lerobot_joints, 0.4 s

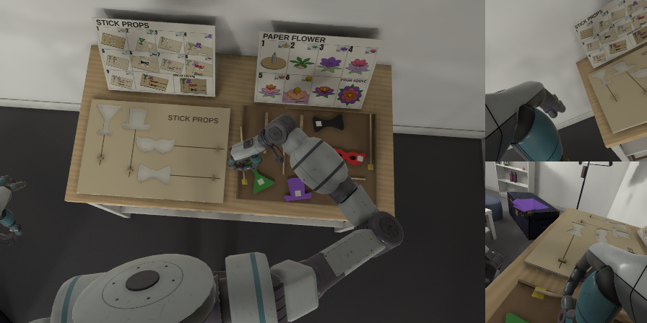R joints 44 57 -34 112 96 -76 -39, 488 -231 37, -32 6 -94, 19 98 0, 0, tips 24 47 133, 28 67 136, 8 54 86. L joints 67 124 -59 144 70 -35 43, 403 465 271, 0 0 -100, -100 0 0, 119, tips 21 14 152, 30 -130 154, 6 -130 154. Torso joints 479. Base. Camera 162 -167 1504, 23 -4 -97, -13 -99 1
{"right_j1.pos": 43.8, "right_j2.pos": 57.4, "right_j3.pos": -34.4, "right_j4.pos": 112.2, "right_j5.pos": 96.1, "right_j6.pos": -76.4, "right_j7.pos": -39.2, "right_grip.pos": 0, "right_thumb_x.pos": 24.3, "right_thumb_y.pos": 46.8, "right_thumb_z.pos": 133.3, "right_index_x.pos": 27.9, "right_index_y.pos": 66.9, "right_index_z.pos": 135.8, "right_middle_x.pos": 8.3, "right_middle_y.pos": 54.0, "right_middle_z.pos": 86.3, "left_j1.pos": 67.2, "left_j2.pos": 123.7, "left_j3.pos": -58.8, "left_j4.pos": 143.8, "left_j5.pos": 70.0, "left_j6.pos": -34.6, "left_j7.pos": 43.5, "left_grip.pos": 100, "left_thumb_x.pos": 21.4, "left_thumb_y.pos": 13.5, "left_thumb_z.pos": 151.9, "left_index_x.pos": 29.9, "left_index_y.pos": -129.6, "left_index_z.pos": 153.6, "left_middle_x.pos": 5.8, "left_middle_y.pos": -130.1, "left_middle_z.pos": 154.5, "t1.pos": 479.3, "forward.pos": 0.0, "left.pos": 0.0, "turn_left.pos": 0.0}

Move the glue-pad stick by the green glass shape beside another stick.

{"right_j1.pos": 42.6, "right_j2.pos": 59.3, "right_j3.pos": -32.5, "right_j4.pos": 113.5, "right_j5.pos": 96.3, "right_j6.pos": -73.7, "right_j7.pos": -35.2, "right_grip.pos": 0, "right_thumb_x.pos": 24.8, "right_thumb_y.pos": 48.5, "right_thumb_z.pos": 132.1, "right_index_x.pos": 28.4, "right_index_y.pos": 64.6, "right_index_z.pos": 134.2, "right_middle_x.pos": 8.2, "right_middle_y.pos": 53.9, "right_middle_z.pos": 86.5, "left_j1.pos": 67.2, "left_j2.pos": 123.7, "left_j3.pos": -58.8, "left_j4.pos": 143.8, "left_j5.pos": 70.0, "left_j6.pos": -34.6, "left_j7.pos": 43.5, "left_grip.pos": 100, "left_thumb_x.pos": 21.4, "left_thumb_y.pos": 13.5, "left_thumb_z.pos": 151.9, "left_index_x.pos": 29.9, "left_index_y.pos": -129.6, "left_index_z.pos": 153.6, "left_middle_x.pos": 5.8, "left_middle_y.pos": -130.1, "left_middle_z.pos": 154.5, "t1.pos": 479.3, "forward.pos": 0.0, "left.pos": 0.0, "turn_left.pos": 0.0}
